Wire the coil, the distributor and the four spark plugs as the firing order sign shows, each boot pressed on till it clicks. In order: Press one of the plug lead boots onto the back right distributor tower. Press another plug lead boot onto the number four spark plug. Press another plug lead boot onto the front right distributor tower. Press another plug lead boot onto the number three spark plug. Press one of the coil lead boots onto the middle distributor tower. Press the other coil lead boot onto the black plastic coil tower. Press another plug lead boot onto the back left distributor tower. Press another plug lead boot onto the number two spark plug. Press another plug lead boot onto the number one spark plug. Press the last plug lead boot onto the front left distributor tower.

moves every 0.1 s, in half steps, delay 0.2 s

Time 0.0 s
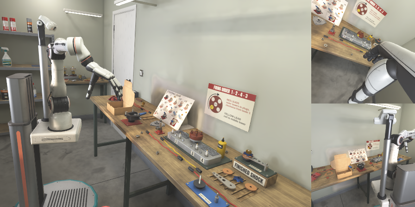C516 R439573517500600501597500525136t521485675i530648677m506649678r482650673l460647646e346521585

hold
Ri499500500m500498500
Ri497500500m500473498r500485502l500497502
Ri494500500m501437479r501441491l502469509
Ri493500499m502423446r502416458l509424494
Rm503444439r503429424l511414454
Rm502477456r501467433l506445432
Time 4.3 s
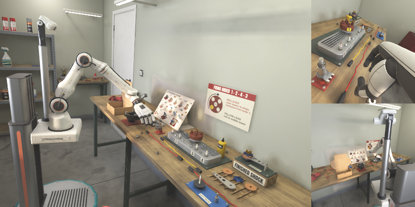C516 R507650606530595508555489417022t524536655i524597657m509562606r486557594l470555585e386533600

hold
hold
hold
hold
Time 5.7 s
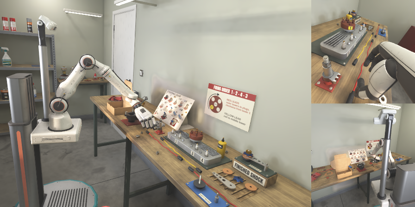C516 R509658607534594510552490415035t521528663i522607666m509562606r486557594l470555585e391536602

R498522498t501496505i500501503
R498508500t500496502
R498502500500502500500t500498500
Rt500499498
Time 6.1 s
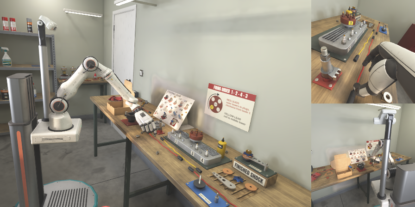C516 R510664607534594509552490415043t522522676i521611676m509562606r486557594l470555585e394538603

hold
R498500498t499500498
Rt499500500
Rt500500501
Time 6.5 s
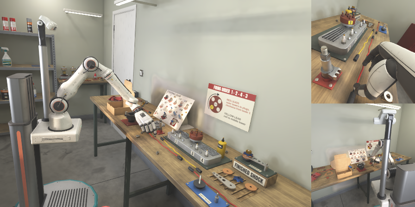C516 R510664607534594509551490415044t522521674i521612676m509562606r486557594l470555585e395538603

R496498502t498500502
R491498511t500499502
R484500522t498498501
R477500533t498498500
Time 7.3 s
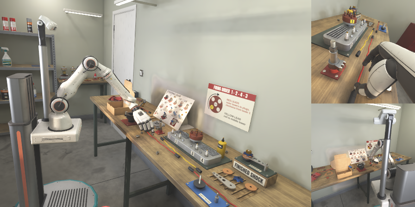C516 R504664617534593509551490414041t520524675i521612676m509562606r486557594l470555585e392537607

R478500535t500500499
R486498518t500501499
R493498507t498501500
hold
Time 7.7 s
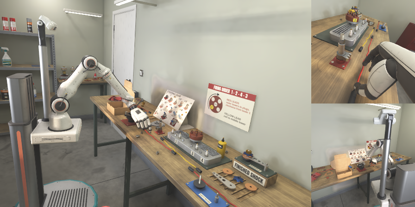C516 R499664624534593509551489414041t521525673i521612676m509562606r486557594l470555585e390537610

Rt498500500
Rt498500500
hold
Rt499500500
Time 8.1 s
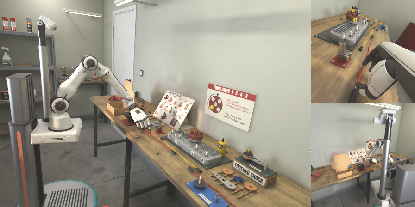C516 R499664625534594509551490415040t519526673i521612676m509562606r486557594l470555585e390537610

hold
Rt501499499i500498496
R498488500t503501495i501493486
R496476500500498500500t504505487i502489481
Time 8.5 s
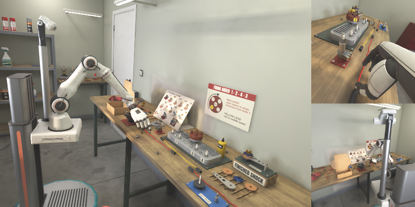C516 R499664625534594509551490415039t519526673i521611675m509562606r486557594l470555585e390537610

R492460499500494500500t503506483i502490486
R487454493502490500500t502509487i502490494
R483454490502482500500t501509494i500498499
R478462484502476502500t500504499i500499499
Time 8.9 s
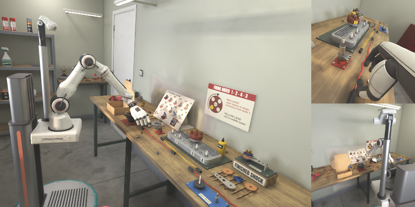C516 R498656625534593511555490417025t523533656i524597657m509562606r486557594l470555585e385533607

R476470482504470502500t500502500i501493497m500500498r500500498l500500499
R472476481504466502500t500494500i500498500m500500499r500500499l501500500
R470478479504466502500t500500499i500498500
R470476479506466501500t501506497i501496499l501500500
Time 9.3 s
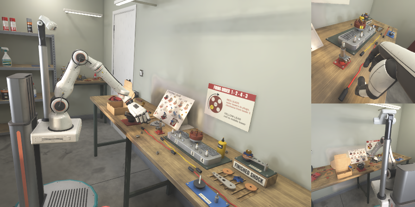C516 R493650622529593520572492431019t524537655i525592655m509562604r486557593l470555584e374527598

R470478479506468499500t502518494i503486494m500500497r500500497l500501497
R468478479506468499500t500502500i500499500m500500501r500500501l500501500
R468482481504468502500i499506502r500500501l500500501
R468484483504468502500i498509504
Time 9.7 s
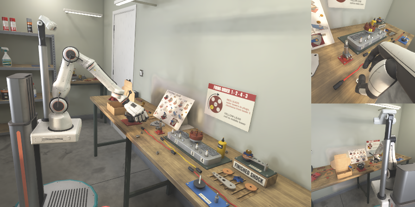C516 R486645619523592530587495450004t525547651i526584653m509562603r486557592l470556583e363523591

R473494489504468502500
R481502494504468502500
R494512501504468504500
R507518505505468506500
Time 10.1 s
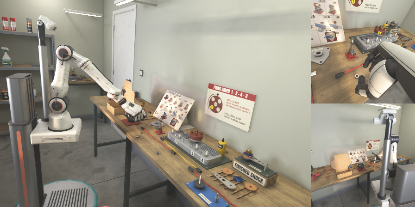C516 R479644617514592538596496473017t524539654i525593657m509562605r486557594l470556585e358522588

R515522510505466506500
R521524512504466504500
R523524512504466504500
R526522513504466502500
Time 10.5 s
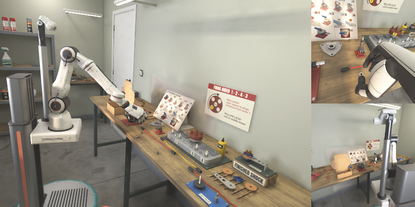C516 R482648620500591542600500498017t524539654i525593657m509562605r486557594l470556585e370525587

R524520514504466502500
R521520512506466501500
R521520512506466499500
R521520512504466500500
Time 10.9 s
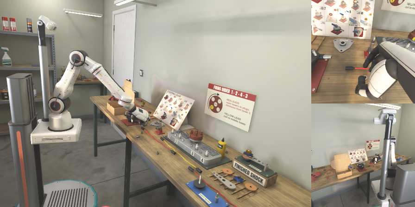C516 R486653623487589543597502525017t524539654i525593657m509562605r486557594l470556585e384530585

R519518512504470500500
R515516508504474500500
R511510507502480498500
R506506503502488498500
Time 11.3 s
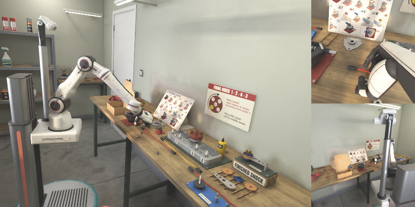C516 R490658625477588541588501548017t524539654i525593657m509562605r486557594l470556585e397538583

R502502502502494498500
hold
hold
hold
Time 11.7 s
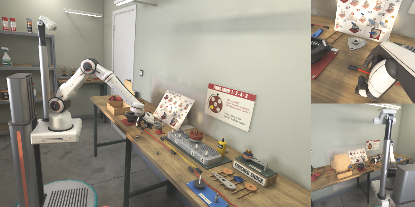C516 R491659625475588540585500553017t524539654i525593657m509562605r486557594l470556585e400540583

hold
R498498500
R498498502
hold
R498498502
hold
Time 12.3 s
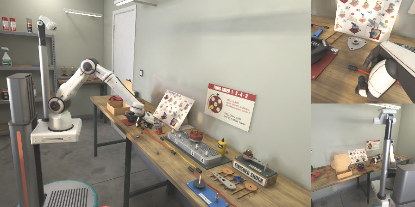C516 R491659626475588540585500553017t524539654i525593657m509562605r486557594l470556585e400540583

hold
R501508512
R503518528
R505534548500502500500
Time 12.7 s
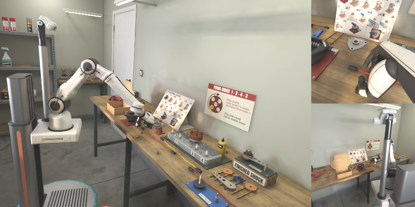C516 R491659627475588540585500553017t524539654i525593657m509562605r486557594l470556585e400541583

R504542556
R499544546
R497534530
R496524515
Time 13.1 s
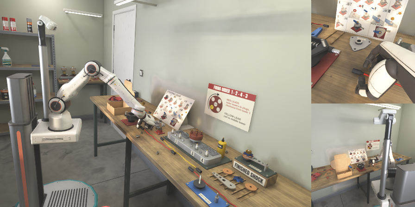C516 R492668637475588540585501552017t524539654i525593657m509562605r486557594l470556585e405545588

R497514506
R498506500
hold
hold
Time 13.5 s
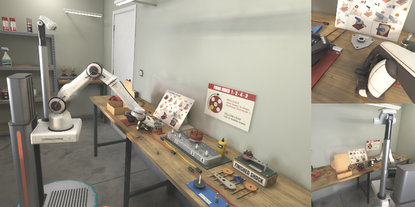C516 R492672640475588540585500552017t524539654i525593657m509562605r486557594l470556585e407546589

hold
R498500500
R498502500
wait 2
Rt500507500i500495500
hold
Ri500495500
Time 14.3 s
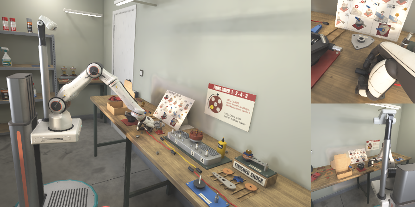C516 R492672640476588540585500552017t524540654i525593656m509562605r486557594l470556585e407546589

Ri500495500
hold
Ri500495500
Rt500502501i500495500
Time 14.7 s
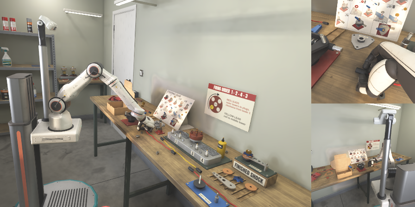C516 R492672640476588540585500552007t524546654i525587657m509562605r486557594l470556585e407546589

Rt500503501i501495500
Rt500504500i501495500
Rt500505498i501494497m500500498r500500498l501500499
Rt501511494i502488493m500499495r500500496l501500496
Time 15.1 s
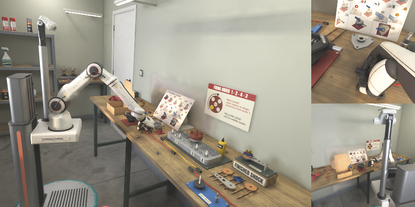C516 R492672640476588540585500552004t524547655i526583657m509562605r486557594l470556585e407546589

Rt502517491i503484489r500500496
Rt502516492i503484491m500500495r500500496l501501496
Rt501513495i502487494m500500495r500500496l501501496
Rt501508497i502491496r500500496
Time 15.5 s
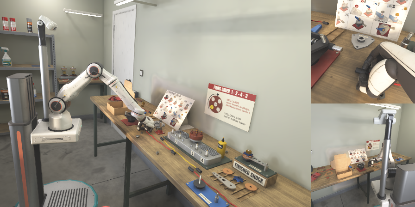C516 R492673640476588540585500552001t525549653i526581656m509561601r486557590l470556581e407547589

Rt500506498i501492497m500500496r500501496l500501497
Rt501507498m500500496r500501496l500501497
R498498498m500500496r500501496l500501497
R498494498t501509496i502490495m500501496r499501496l500501497
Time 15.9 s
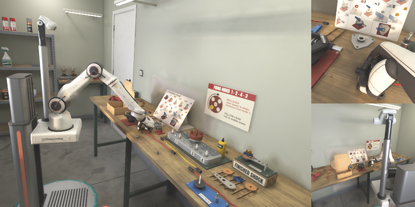C516 R492672640476588540585500552001t524549654i526582656m509561595r486557585l470557577e407546589

R500486498t501508497i502491496m500501497l500501497
R502476496500502498500i502492496m500501497r499502498l500501498
R503468492499504494500m500502498l500501499
R503462490501506490500i501492496r500502499
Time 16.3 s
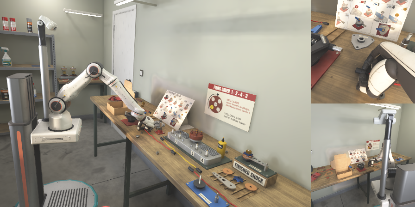C516 R492671639476588540586500552002t524549654i526582657m509562590r486558581l469559573e405545589

R505454487500506486500
R504446485500508484500
R508438481500510480500i501491496r500501499
R508432479497510476500
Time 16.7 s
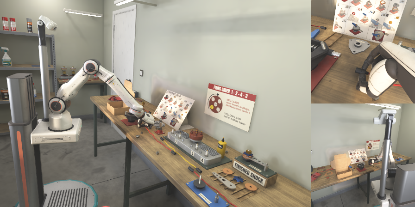C516 R494662637485590541588492548003t524549654i526582657m509564589r486560580l469559572e398539588

R510426479497512472500i501492496
R512424477497514470500t501509496i502490495
R511424475497514470500t501511495i502489494
R511424475497512468500t502513495i503487493
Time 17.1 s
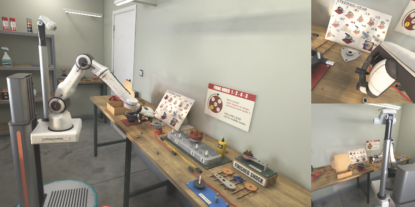C516 R497647632507591540589476540003t524549654i526582657m509564589r486561579l469560572e385531587

R511422475495512468500t502515494i503485492
R511424475493512469500t502517493i503484491
R511420475491512469500t503517492i503483490
R511422475489510469500
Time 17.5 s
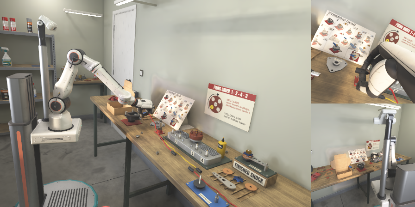C516 R502630626532588534584457533002t524549654i526581657m509564589r486561579l469560572e372525587

R513418474488510467500
R513418474486510467500
R515418474485508469500
R515416474485506469500
